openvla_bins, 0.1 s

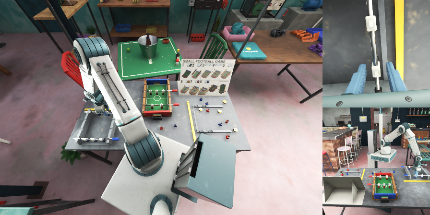R -413 33 891, 0 56 83, 1 -83 56, 35. Base. Head -67 56. Camera 812, 0 -56 -83

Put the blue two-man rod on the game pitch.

128 128 128 128 128 128 15 128 128 128 128 128
